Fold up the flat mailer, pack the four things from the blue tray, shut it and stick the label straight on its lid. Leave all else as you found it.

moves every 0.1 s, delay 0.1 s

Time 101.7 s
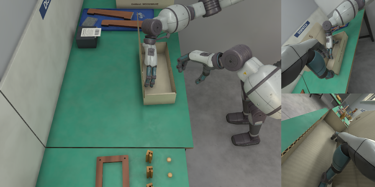C554 R507749467481598497504498400119t521456630i535657632m506661631e602708565 L556702426474597499569518430069t521487653i530397655m506398654e662676325

R461513481502498501500i494498502 L498502500500501500500
R461513481i495498501
R461513481501499501500i496498502 L498503499
R468510485
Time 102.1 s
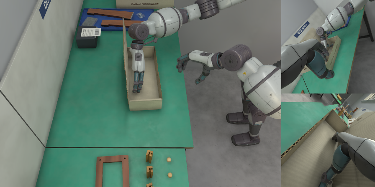C554 R491750459481598497506499400119t521455630i528658631m506661631e592698546 L556702426474597499569518430069t521487653i530397655m506398654e662676325

R485503493501502501500i500499502
R497498500501504501500i502499501e501502509
R501498503500503501500 Le500497499
Ri502499500
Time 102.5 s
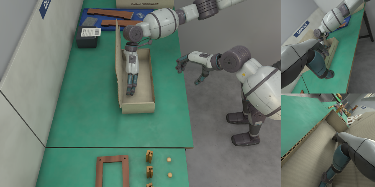C554 R486749456480598499503500400119t520457631i528659632m506661631e588692537 L556703426475597500569518430069t521487653i530397655m506398654e662676325

Rt501499500
Rt501498499i501502499
Ri501502499
hold
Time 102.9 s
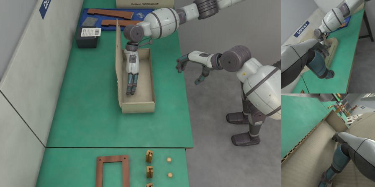C554 R486749456480598499503499400119t521456631i529659632m506661631e589692538 L556702426474597500569518430069t521487653i530397655m506398654e662675325

R499501501 L501500501
R498501500i500500499 L502500501
hold
hold
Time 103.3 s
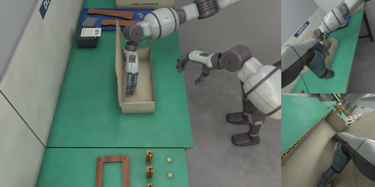C554 R485749456480598499503499400119t521456630i530659631m506661631e588691538 L556702426474597500569518430069t521487653i530397655m506398654e662675325

hold
R507479500t500501500i500500501m500499501
R513457500t500504503i500496504m500496505
R515447501t500507507i500493507m500492508
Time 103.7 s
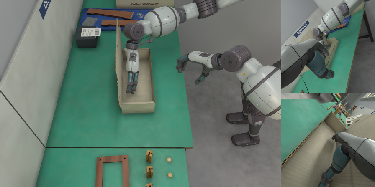C554 R487742456480598499503499400119t521456630i530660631m506660631e589692540 L556703426475597500569518430069t521487653i530397655m506398654e663675325

R516450502t500510510i500490510m500490510e497491522
R516457507t500511509i500489510m500489509e498492524
R517466516500500498500t500512508i500488509m500489509
R520480531500501497500i500488508m500488508
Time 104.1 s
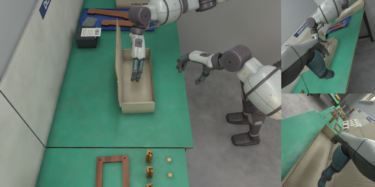C554 R494722458479598499503500400119t521467641i530648642m506648643e588689550 L556702426475597500569518430069t521487653i530397655m506398654e663675325

R522491543500501497500i500489507m500488507 L500500501
R523498549499501496500t500503502i500489507m500488507
R523498549499501496500t500502501i500489506m500489505
R523499549500500496500t500504502i500488504m500489503
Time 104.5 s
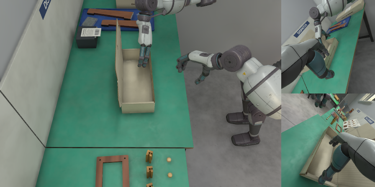C554 R503718477483599499501499400119t521476646i530635651m506634652e592692567 L556702426474597500569518430069t521487653i530397655m506398654e663675325

R523499549501500496500t500506503i500488502m499489501e518502541
R523499549501501495500t500509505i500491501m499490501e519500541
R523498549500501496500t500510505i500492500m500490500
R523499549500501496500t500511504i500491500m500490500
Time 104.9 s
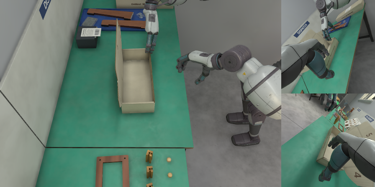C554 R512717495487599500500500400119t521481649i530621654m506622654e601694586 L556702426474597500569518430069t521487653i530397655m506398654e663675325

R522498550500500496500t500511502i500490500m500489500
R523498549500500496500t500508501i500490500m500489500
R523499549500501496500t500508500i500494500m500495500
R523499549500501496500t500509500i500495500m500495500
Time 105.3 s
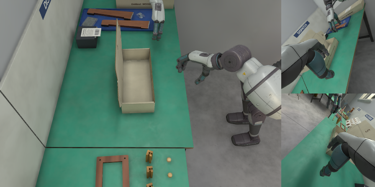C554 R523716519492600500499499400091t521495653i530608654m506607654e611695602 L556702426475597500569518430069t521487653i530397655m506398654e663675325

R523499550501501496500t500510500i500495500m500496500
R523499549501501496500t500511500e527491532
R522498549500500496500t500511500e527489531
R523498549500500496500t500506500i500495500m500497500
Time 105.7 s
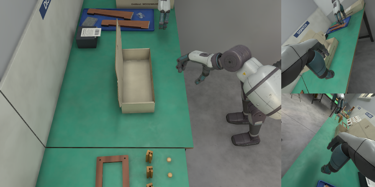C554 R533715541496600500498500400074t521508653i530603654m506603654e623693617 L556702426474597500569518430069t521487653i530397655m506398654e663675325

R521499546500501496500t499500500i501500500m500499500
R513499528t500501500i500501500m500501500
R504500509t500502500m500501500
hold
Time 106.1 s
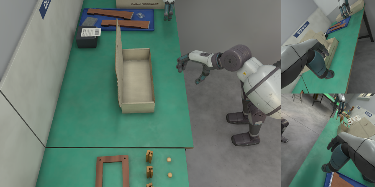C554 R540714557500600499497499400070t521511653i530602654m506602654e634690628 L556702427474597500569518430069t521487653i530397655m506398654e663675325

R499501499501500499500
R500500500
Re498511493
Re498522485
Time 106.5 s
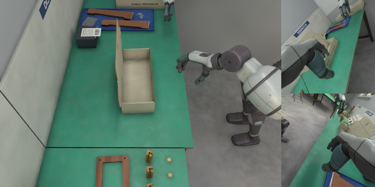C554 R540714557501600500497500400068t521513653i530602654m506602654e633690628 L556702426475597500569518430069t521487653i530397655m506398654e662675325

Re497527481
Re496526479
Re496527477
Re495525475
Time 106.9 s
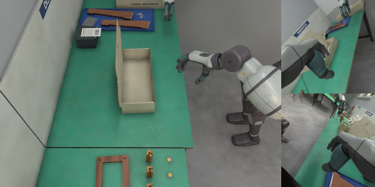C554 R540715556501600500497500400068t521513653i530602654m506602654e633700621 L556702426475597500569518430069t521487653i530397655m506398654e662675325

Re495524473
R499500500e494522474
Re496514483
hold
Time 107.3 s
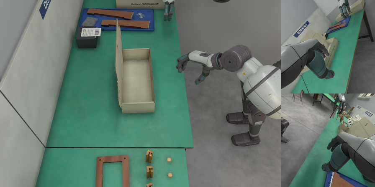C554 R540715556500600500497500400068t521513653i530602654m506602654e631711610 L556703426475597500569518430069t521487653i530397655m506398654e662675325

R500499500
hold
hold
hold
L500500500e500508503
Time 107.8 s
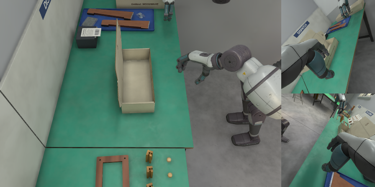C554 R540715557501600500497500400068t521513653i530602654m506602654e630712608 L556702426475597500569518430069t521487653i530397655m506398654e662675325

Le500519507
Le501526510
Le501529512
Le500530514
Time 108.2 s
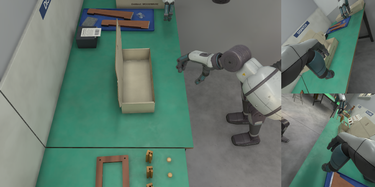C554 R540715556501600500497500400068t521513653i530602654m506602654e630712608 L556702426475597500569518430069t521487653i530397655m506398654e663682327

Le499532516
L500500501e498533518
Le498533520
Le498533523
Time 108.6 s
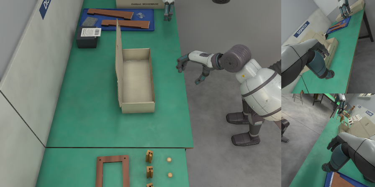C554 R540715556501600500497500400068t521513653i530602654m506602654e630712608 L556702426474597500569518430069t521487653i530397655m506398654e663696334

Le497533525
Le496533527
Le495533529
Le494531530
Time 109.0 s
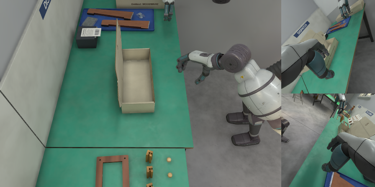C554 R540715556501600500497500400068t521513653i530602654m506602654e630712608 L556702426474597500569518430069t521487653i530397655m506398654e662711344

L500500501e494530532
Le493528534
Le493527535
Le492525537
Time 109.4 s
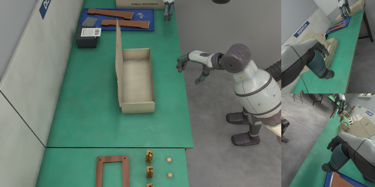C554 R540715556501600500497500400068t521513653i530602654m506602654e630712608 L556702426474597500569518430069t521487653i530397655m506398654e660724358

Le492522535
hold
Le497503508
L500499500
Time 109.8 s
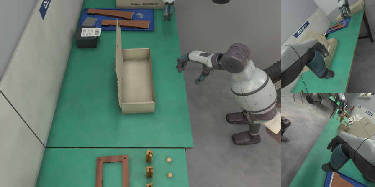C554 R540715557501600500497500400068t521513653i530602654m506602654e630712608 L556703426474597500569518430069t521487653i530397655m506398654e657733371

hold
hold
hold
B505501500
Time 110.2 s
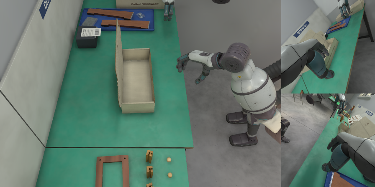C554 R540715556501600500497500400068t521513653i530602654m506602654e630712608 L556702426474597499569518430069t521487653i530397655m506398654e657734372

B516504500
B531508500
B544511500
B552513500
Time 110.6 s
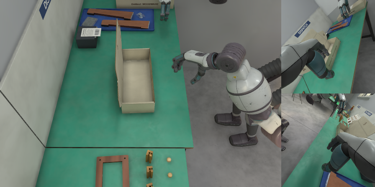C554 R532714554500600500497500400068t521513653i530602654m506602654e624712606 L548701424474596499569518430070t521487653i530397655m506398654e650734370

B556514500
B556514500
B551513500
B542511500
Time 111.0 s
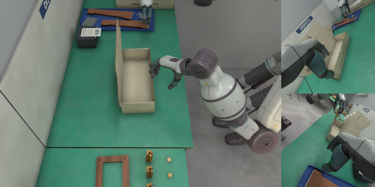C554 R506715548501600500497500400068t521513653i530602654m506602654e600712600 L523703418475597499569518430069t521487653i530397655m506398654e626733364

B530508500
L503498501500500500500 B516504500
hold
hold
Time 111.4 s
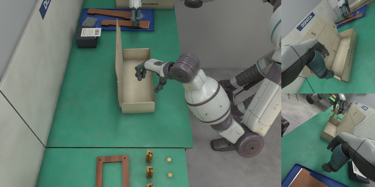C554 R494715545501600501497501400068t521513653i530602654m506602654e585712596 L510703415475597500569517430069t521487653i530397655m506398654e612733361

hold
hold
hold
hold
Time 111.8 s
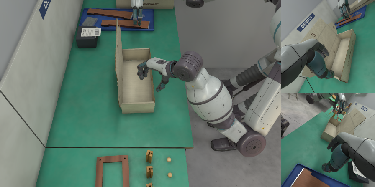C554 R496715545501600500497500400068t521513653i530602654m506602654e586712597 L512702415475597499569518430069t521487653i530397655m506398654e613733361

hold
hold
hold
hold
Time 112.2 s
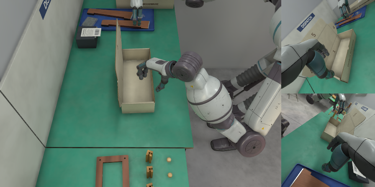C554 R496715545501600500497500400068t521513653i530602654m506602654e586712597 L512702415475597499569518430069t521487653i530397655m506398654e612733361

R494508513e504490514 L503498484
R490515525500501500500e508479528 L507495468500499500500
R489517532500502500500e509478528 L509493462
R489516532500502501500e507487516 L509494462500499500500
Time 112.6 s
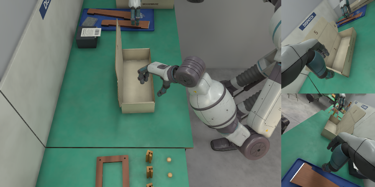C554 R492719552501600501496501400068t521514653i530602654m506602654e587708602 L514701406475597499570518430070t521487653i530397655m506397654e615732357

R488517531500502501500e504495507 L508494462500498500500
R488518530500502500500e502497504 L507495463
R488518530 L508494463500499500500
R489516528500501501500 L508494465500499500500
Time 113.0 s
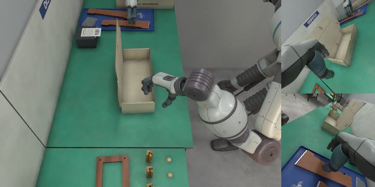C554 R488726564501600500494500400068t521514653i530602654m506602654e589704607 L517699392474597499571518432070t521487653i530397655m506397654e623730351

R493510517 L505497478
hold
hold
hold
